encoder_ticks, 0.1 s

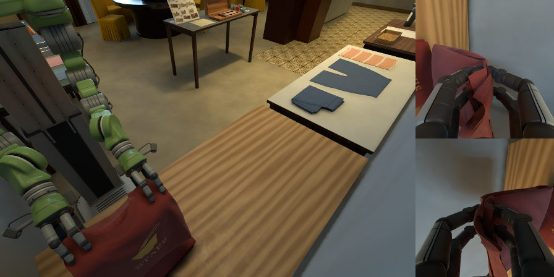R joints -11 16 40 64 7 -68 -150, 786 -103 1190, 88 0 -47, -47 0 -88, 2, tips 19 -10 144, 18 9 144, -18 10 144, -18 -8 143. L joints -11 11 46 58 6 -64 -151, 780 107 1171, 88 0 -47, 47 0 88, 1, tips 19 9 143, 18 -8 144, -18 -10 145, -18 9 144. Torso joints 836. Base. Camera 1097 13 1694, -50 49 -71, 71 70 -2
1921,2225,2500,2773,2124,1276,342,2,19,-10,144,18,9,144,-18,10,144,-18,-8,143,1926,2169,2574,2713,2116,1324,330,1,19,9,143,18,-8,144,-18,-10,145,-18,9,144,836,0,0,2048

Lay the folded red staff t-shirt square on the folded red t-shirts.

1921,2255,2477,2743,2114,1305,337,0,19,16,129,18,-28,118,-18,-27,118,-18,28,118,1932,2192,2550,2691,2101,1355,326,0,18,-15,129,18,28,118,-18,29,117,-18,-29,117,836,0,0,2048
